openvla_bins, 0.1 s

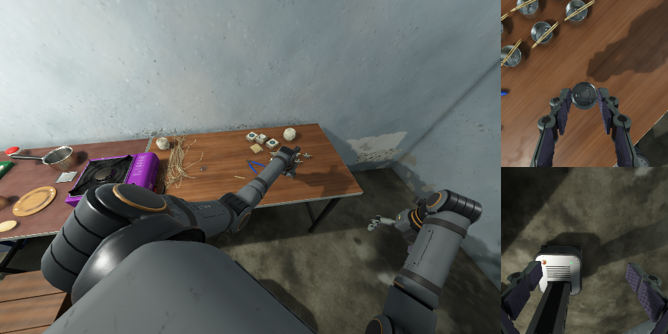R 461 240 557, 0 64 77, 80 46 -39, 106. L 199 31 877, 25 33 91, 80 46 -38, 37. Camera 760, 0 -64 -77

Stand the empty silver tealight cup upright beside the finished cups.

128 128 128 128 128 128 255 132 134 133 128 129 131 83
